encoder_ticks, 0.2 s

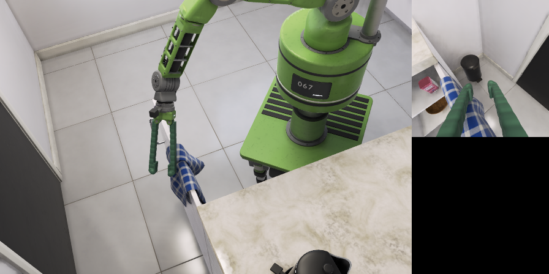R joints 48 62 90 82 35 46, 675 -397 881, 63 15 -76, 23 -97 0, 45. Torso joints 103. Camera 1266 141 2095, -52 -30 -80, -41 91 -8
2591,2757,3070,2977,2445,2572,45,103

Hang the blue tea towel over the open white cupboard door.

2592,2743,3078,2968,2447,2582,51,103
